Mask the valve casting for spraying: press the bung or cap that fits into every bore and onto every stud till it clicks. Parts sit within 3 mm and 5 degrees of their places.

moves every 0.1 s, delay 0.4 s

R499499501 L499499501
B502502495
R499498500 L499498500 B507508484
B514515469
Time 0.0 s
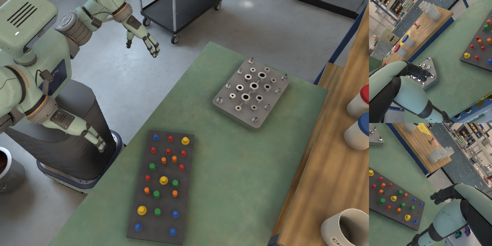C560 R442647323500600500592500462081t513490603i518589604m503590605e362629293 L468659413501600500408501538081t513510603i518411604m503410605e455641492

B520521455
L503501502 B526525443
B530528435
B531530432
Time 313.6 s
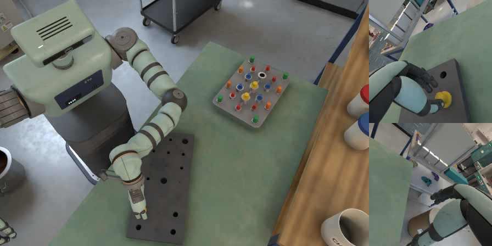C560 R408646278500600500550500414081t513490603i518589604m503590605e331638305 L469716296500600500463500593022t513478604i520444605m505443605e495688382

L500500501t500497500i500505500m500505500
Lt500502500i500505500
Li500505500m500499500
Lt501500500i500502500m499501500
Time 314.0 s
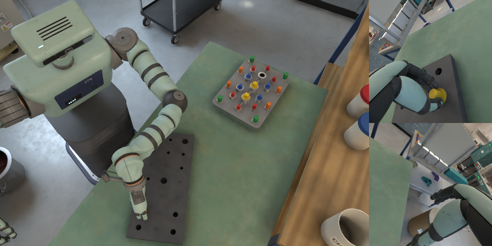C560 R408646278500600500550500414081t513490603i518589604m503590605e331638305 L469720296499600500464500593015t513475604i520447605m506447605e495691383

L500499502t501493499i499501499m499502499
Lt501487497i499502498m499506498
Lt501489497m500505498
L501498502i499504499
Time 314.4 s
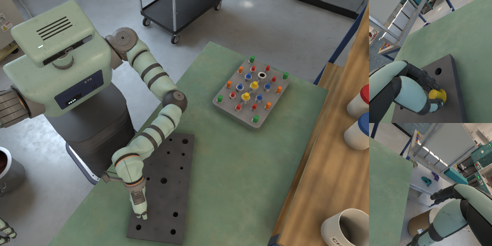C560 R408646278500600500550500414081t513490603i518589604m503590605e331638305 L469720296499600500464500593014t512477604i520452606m506449605e495691383

L501498503t500492498m500505498
hold
hold
hold
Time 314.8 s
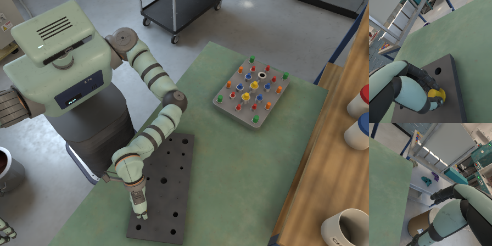C560 R408646278500600500550500414081t513490603i518589604m503590605e331638305 L469720296499600500464500593011t513474604i520452605m505449605e495691383

L501489502
L501478502500499499500
L504466506500496500500
L509457512500493500500
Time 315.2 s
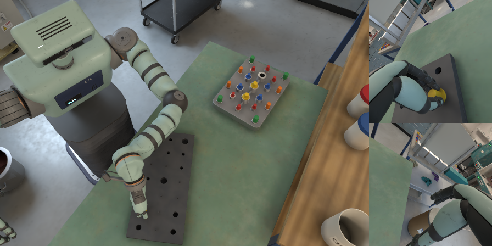C560 R408646278500600500550500414081t513490603i518589604m503590605e331638305 L469720297499600500464500593011t513474604i520452605m505449605e496691383

L517461522500492500500t499491498m500506498
L526471532500491500500t499489497
L533483538500490500500t500488496i499504498m500507497
L536493541500489500500t500487496i499505498
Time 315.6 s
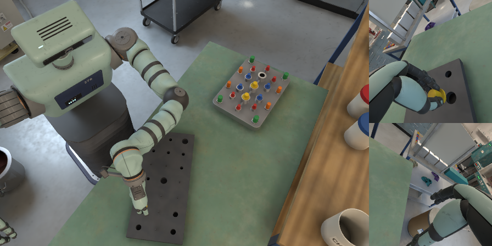C560 R408646278500600500550500414081t513490603i518589604m503590605e332638305 L471709298500600500460500592011t513474604i520452605m505449605e496686383

L536498542501489500500
L535499542501490500500t500488496
L535498542501490500500m499508496
L536499543501490500500
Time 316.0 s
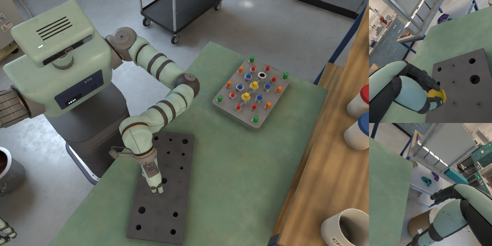C560 R409646278500600500550500414081t513490603i518589604m503590605e331638305 L483699312500600499447501585010t512473604i520452605m506449606e506679392

L536499543501489500500e517499541
L536499542501489501500e513500541
L536499542501490501500e510498542
L536499542501490500500e507496543
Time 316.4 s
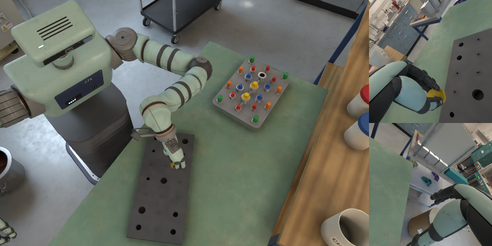C560 R408646278500600500550500414081t513490603i518589604m503590605e331638305 L498699330500600499435501576010t512473604i520453605m505449605e517677409

L536500543501489500500e505498544
L536499542501489500500
L535499541501490500500
L535498542501490500500
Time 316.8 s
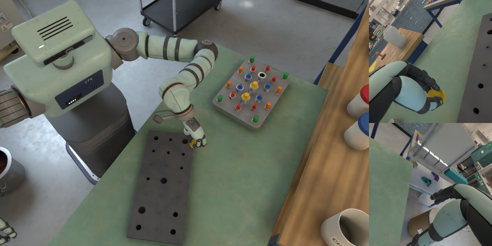C560 R409646278500600500550500414081t513490603i518589604m503590605e331638305 L514699349500600499424501565010t512473604i520453605m505449605e523676429

L535498542501490500500
L535499542500490500500
L535499541500489499500
L535498541501489499500
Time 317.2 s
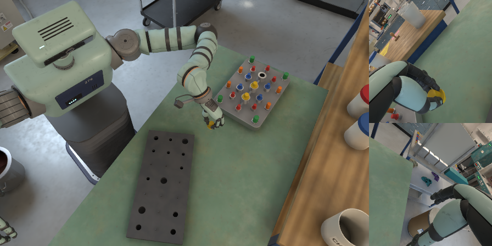C560 R409646278500600500550500414081t513490603i518589604m503590605e332639305 L530699367500600499414500552010t512473604i520453605m505449605e524674449

L535498541501490500500
L535498542500490500500
L534498542500490499500
L534498541500490499500
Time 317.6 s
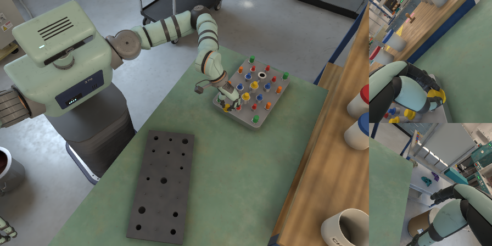C560 R409646279500600500550500414081t513490603i518589604m503590605e332639305 L545699385500600499407500537010t512473604i520453605m505449605e519668467

L534498541500489500500i500503499
L534498541500489500500
L534499541501490499500
L534499541501490499500
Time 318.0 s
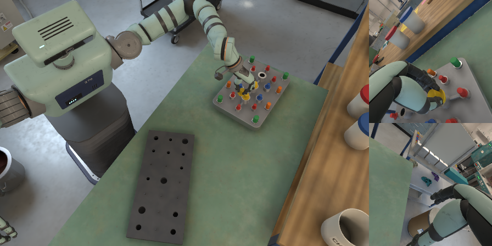C560 R409646279500600500550500414081t513490603i518589604m503590605e332639305 L561699404500600499403500523010t512473604i520453605m505449605e512660479

L532501539500490499500
L528504534500492499500
L518508523501494499500
L509509512501496500500
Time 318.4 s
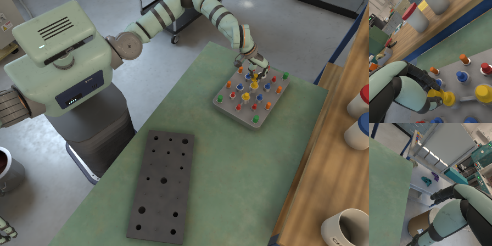C560 R409646278500600500550500414081t513490603i518589604m503590605e332639305 L577699422500600500400500507009t512473604i520453605m505449605e507655483

L503505505t500490497i499502499m500507497
L500501502500500499500t499493498i499501500
hold
hold
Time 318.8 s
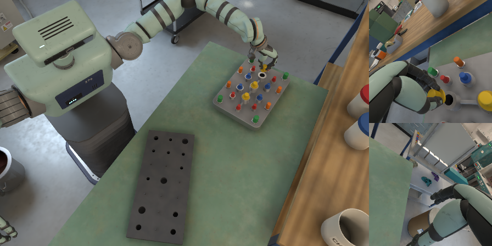C560 R409646279500600500550500414081t513490603i518589604m503590605e332639305 L588702434500600500400500496009t512473604i520453605m505449605e507655483

Lm500506497
hold
L498498499
L497498498
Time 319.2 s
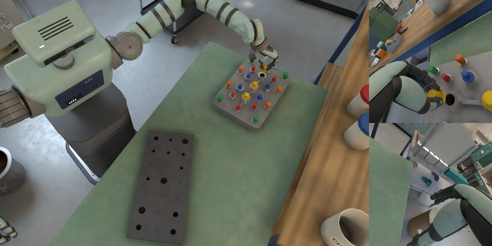C560 R409646279500600500550500414081t513490603i518589604m503590605e332639305 L588703435500600500400500496010t512474604i520452605m505449605e507655483

hold
hold
hold
L499503499
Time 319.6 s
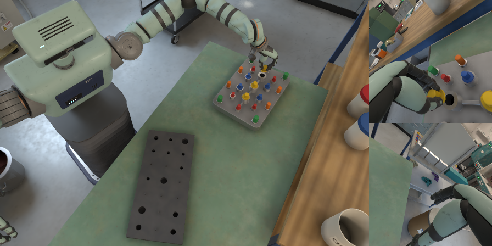C560 R409646279500600500550500414081t513490603i518589604m503590605e332639305 L588703435500600500400500496010t512474604i520452605m505449605e507655483

L499507497
L499508498
L499508500
L499507500
L499506500
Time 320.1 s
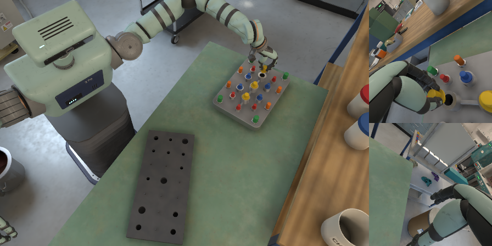C560 R409646279500600500550500414081t513490603i518589604m503590605e332639305 L588704434500600500400500496010t512474604i520452605m505449605e508656483

L499507501
L498508501t501491498i500502499m500507498
L498509501t501490497i500503499
L499510501t501489497i499504499
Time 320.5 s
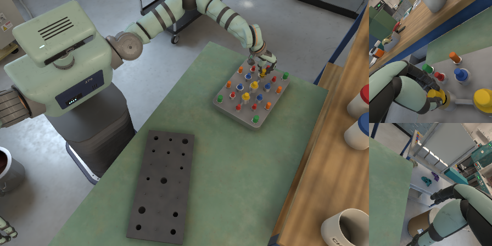C560 R409646279500600500550500414081t513490603i518589604m503590605e332639305 L588708434500600500400500496010t512474604i520452605m505449605e508657483

L499511500i499504498m500509497
L499509500t502489496i499505498m500508497
Li499505498
hold
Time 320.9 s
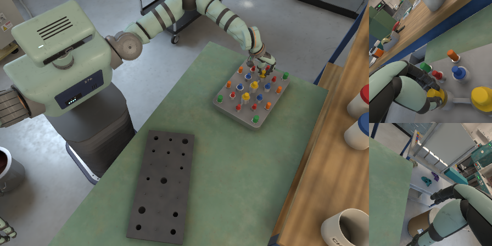C560 R408646278500600500550500414081t513490603i518589604m503590605e332639305 L588710434501600500400501496010t512473604i520452605m505448605e509657483

hold
L499504500t501494498i499502499m500504499
L499500500t500499500i500499500m500500501
L499498500t500501500m500499500
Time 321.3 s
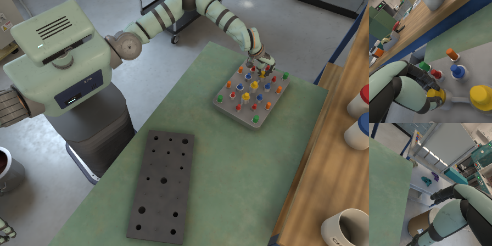C560 R408646278500600500550500414081t513490603i518589604m503590605e332639305 L588711434502600500400502496010t512473604i520453605m506448605e509658483

L499495500t500501500i500498500m500498500
L499489500t500502500i500497500m500497500
L498480501t500502500i500497500m500497500
L493468503500499500500t500503500i500497500
L487460505i500494500m500498500
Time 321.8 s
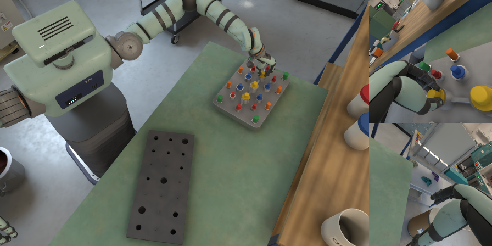C560 R409646278500600500550500414081t513490603i518589604m503590605e332639305 L588711434500600500400500496012t512474604i520452604m505448605e509658483

L476461510500498500500t501508500i500489500m500493500
L465468514500497500500t501513501i500484501m500488500
L458475517500497501500t501517501i500482501m500483501e466469515
L455481518500497501500t500515500i500484500m500485500e463472515
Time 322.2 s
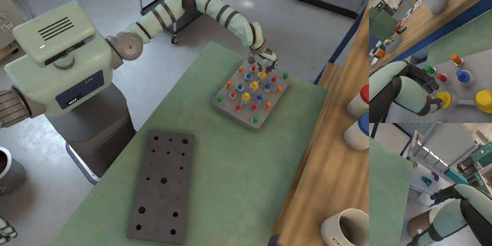C560 R409646279500600500550500414081t513490603i518589604m503590605e332639305 L587703434500600500400500495017t512476604i520449604m506445605e507655483

L457485517500497501500i500490500e463477512
L462488515500497501500e469487512
L473491511e480498511
L483494507e491504509
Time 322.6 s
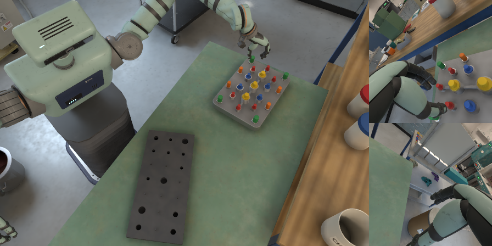C560 R409646279500600500550500414081t513490603i518589604m503590605e332639305 L576691438501600500400501492036t512485604i520437605m506436605e494642489

L491497504e499504504
L497498502500499501500
hold
hold
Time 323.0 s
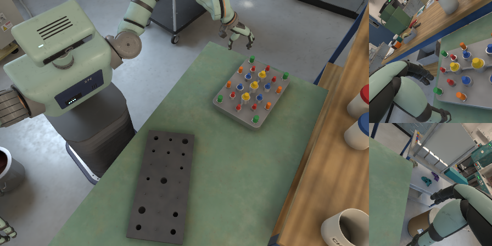C560 R408646278500600500550500414081t513490603i518589604m503590605e332638305 L558684445501600500401501488061t512497604i520424605m506424605e479635495

hold
hold
hold
hold
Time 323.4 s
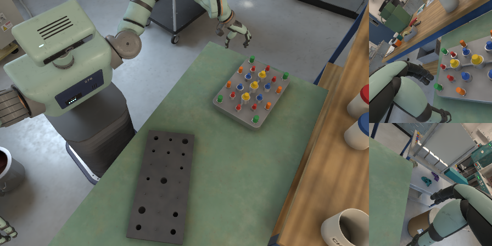C560 R409646279500600500550500414081t513490603i518589604m503590605e332638305 L556684446500600500401500487061t512497604i520424605m506424605e478636496

hold
hold
hold
hold
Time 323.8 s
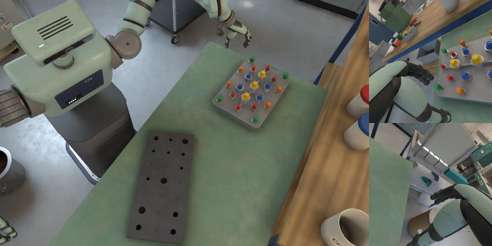C560 R409646279500600500550500414081t513490603i518589604m503590605e332638305 L556684446500600500401500487061t512497604i520424605m506424605e478636496

hold
hold
hold
hold
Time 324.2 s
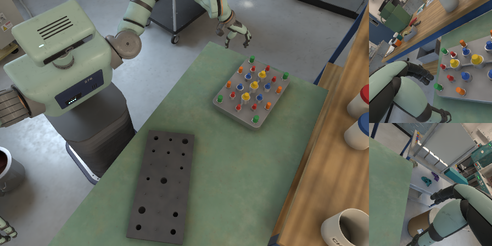C560 R409646279500600500550500414081t513490603i518589604m503590605e332638305 L556684446500600500401500487061t512497604i520424605m506424605e478636496

done
